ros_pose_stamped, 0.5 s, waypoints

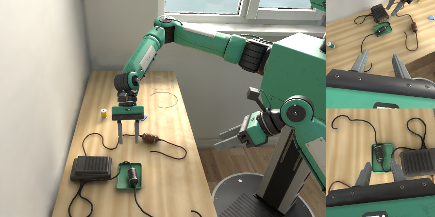R 634 -344 131, 35 53 -77, 84 -54 1, 44. L 517 -55 268, 41 -62 -67, -90 -40 -19, 56. Camera 1026 231 756, -57 -59 -57, -75 66 5
right_pose: {position: {x: 0.6339, y: -0.3442, z: 0.1307}, orientation: {x: -0.825, y: -0.452, z: -0.300, w: 0.156}}
right_gripper: {position: 0.0435}
left_pose: {position: {x: 0.5171, y: -0.0547, z: 0.2679}, orientation: {x: 0.744, y: -0.531, z: 0.379, w: 0.144}}
left_gripper: {position: 0.0555}

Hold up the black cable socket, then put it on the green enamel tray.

finished: true
